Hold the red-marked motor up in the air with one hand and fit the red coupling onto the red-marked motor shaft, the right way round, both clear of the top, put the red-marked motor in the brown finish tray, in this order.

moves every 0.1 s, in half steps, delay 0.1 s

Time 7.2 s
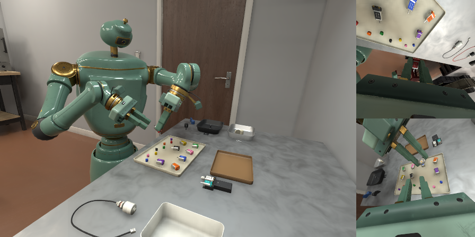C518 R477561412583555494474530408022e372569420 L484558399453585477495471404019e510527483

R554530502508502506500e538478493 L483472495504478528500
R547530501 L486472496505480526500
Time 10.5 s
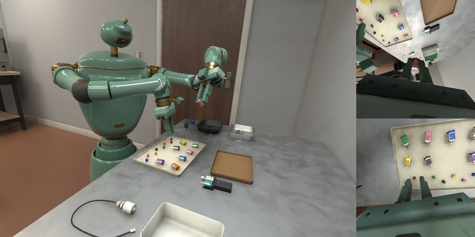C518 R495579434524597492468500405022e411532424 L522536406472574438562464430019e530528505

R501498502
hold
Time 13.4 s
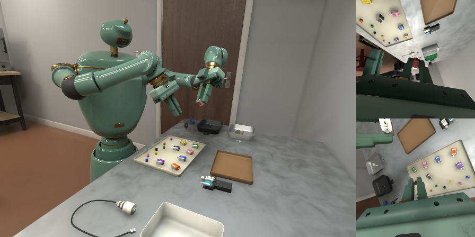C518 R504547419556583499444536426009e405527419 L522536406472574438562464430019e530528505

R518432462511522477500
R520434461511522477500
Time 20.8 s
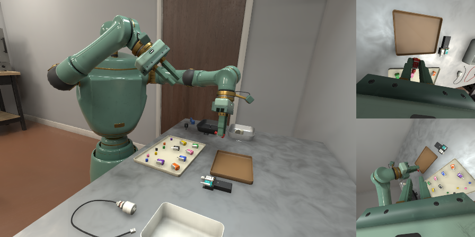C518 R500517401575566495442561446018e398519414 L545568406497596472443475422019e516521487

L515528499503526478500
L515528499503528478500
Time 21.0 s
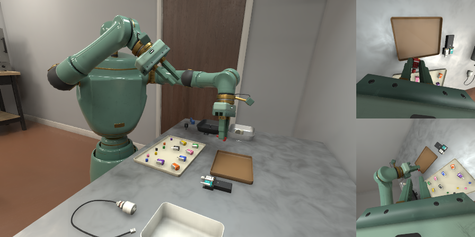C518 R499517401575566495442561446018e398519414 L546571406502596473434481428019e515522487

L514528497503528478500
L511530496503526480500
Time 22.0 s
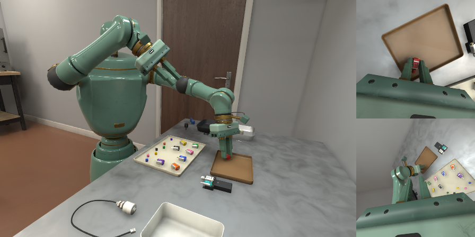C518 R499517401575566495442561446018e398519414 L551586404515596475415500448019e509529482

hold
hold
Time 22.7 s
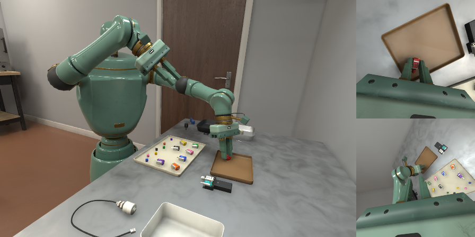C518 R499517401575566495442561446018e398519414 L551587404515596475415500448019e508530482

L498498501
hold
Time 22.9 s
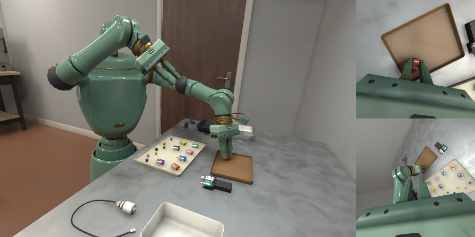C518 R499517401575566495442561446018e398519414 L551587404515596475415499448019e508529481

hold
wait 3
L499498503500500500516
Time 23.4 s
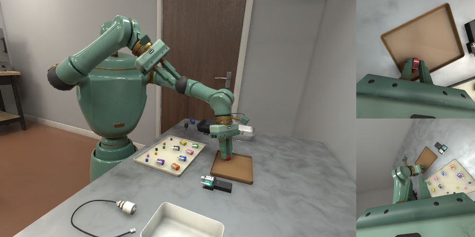C518 R499517401575566495442561446018e398519414 L551587404515596475415499448019e508529481

hold
hold
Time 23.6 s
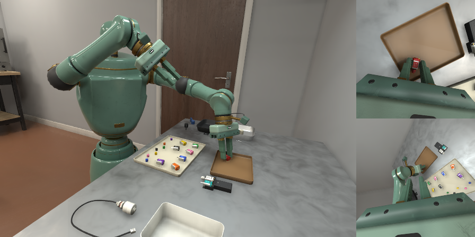C518 R499517401575566495442561446018e398519414 L551587404515596475415500448035e509530482

hold
L500496500
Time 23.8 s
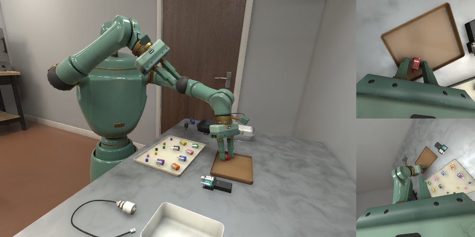C518 R499517401575566495442561446018e398519414 L551587404515596475415500448035e509530482

L499482503
L494460506
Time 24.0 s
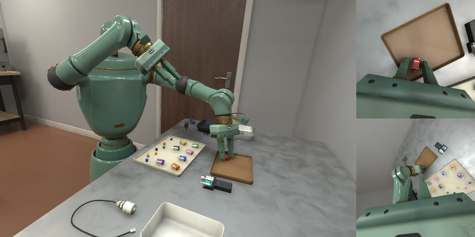C518 R499517401575566495442561446018e398519414 L551586404515596475415499448035e510529483

L491438516
L488424525500502500500
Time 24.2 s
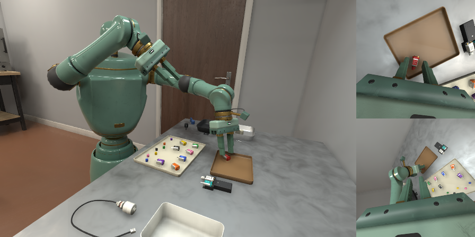C518 R500517401575566495442561446018e398519414 L549578406515596475415500448035e515526487

L483420531
L482424534
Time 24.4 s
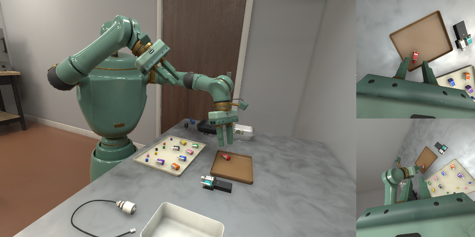C518 R499517401575566495442561446018e398519414 L548571409515595474414500448035e521522493

L484442527
L489464517
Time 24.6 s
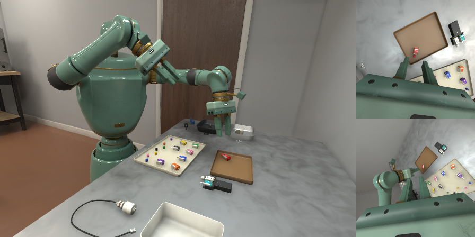C518 R499517401575566495442561446018e398519414 L546564412515595474414500448035e524519497

L494482508
hold
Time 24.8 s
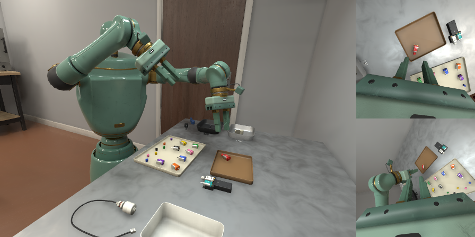C518 R499517401575566495442561446018e398519414 L546562412515596475414499448035e524518497

hold
hold
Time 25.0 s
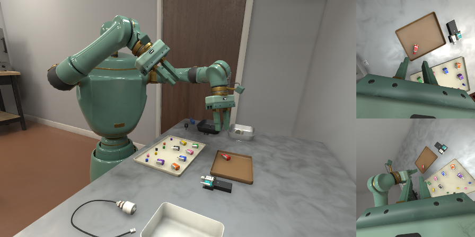C518 R499517401575566495442561446018e398519414 L546562412515596475414499448035e524517497

hold
hold
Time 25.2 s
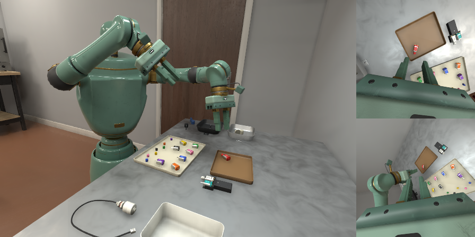C518 R499517401575566495442561446018e398519414 L546562412514596475414499448035e524517497

hold
hold
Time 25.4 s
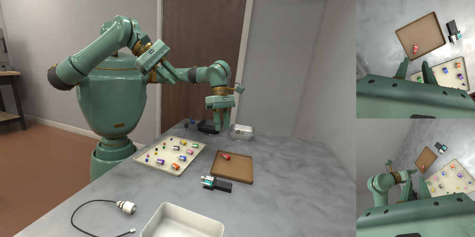C518 R499517401575566495442561446018e398519414 L546562412514596475414499448035e524517497

hold
hold
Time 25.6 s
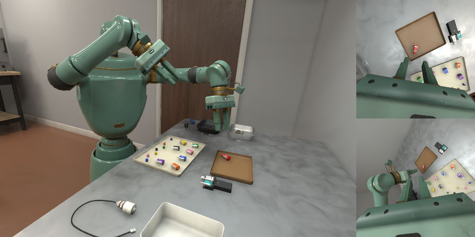C518 R499517401575566495442561446018e398519414 L546562412514596475414499448035e524517497

done
